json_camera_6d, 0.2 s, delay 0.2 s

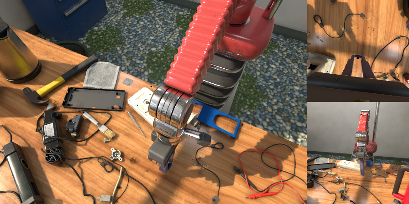R 41 196 584, 1 69 73, -52 63 -58, 28. Camera 647, 1 -54 -84
{"arm": {"position": [0.041, 0.196, 0.584], "rotation": [0.856, 0.371, -0.360, -0.517, 0.626, -0.583], "gripper": 0.028}}

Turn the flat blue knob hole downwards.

{"arm": {"position": [0.043, 0.199, 0.599], "rotation": [0.639, 0.076, -0.766, -0.641, 0.603, -0.475], "gripper": 0.020}}
